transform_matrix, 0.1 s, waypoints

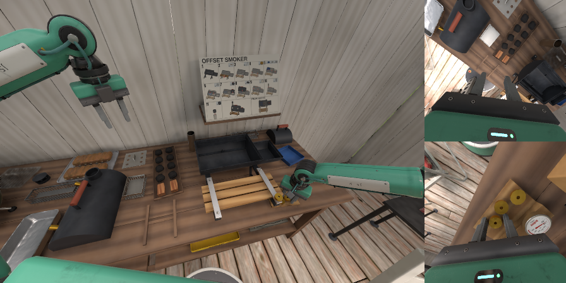R 508 -316 23, -1 0 -100, 50 86 0, 36. L 478 337 437, 0 0 -100, 76 -65 -1, 42. Base. Head 6 41. Camera 139 9 676, 75 8 -66, 10 -99 0
right matrix: -0.865 0.503 -0.007 0.508 0.503 0.865 0.003 -0.316 0.007 -0.001 -1.000 0.023; gripper: 0.036
left matrix: 0.649 0.761 -0.004 0.478 0.761 -0.649 0.004 0.337 0.001 -0.006 -1.000 0.437; gripper: 0.042
base: 0.000 0.000 0.000
head: 0.103 0.715

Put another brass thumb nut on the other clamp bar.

right matrix: -0.864 0.503 -0.006 0.508 0.503 0.864 0.004 -0.316 0.007 0.000 -1.000 0.023; gripper: 0.000
left matrix: 0.640 0.768 -0.002 0.478 0.768 -0.640 0.008 0.338 0.005 -0.007 -1.000 0.437
base: 0.001 0.000 -0.001
head: 0.087 0.717
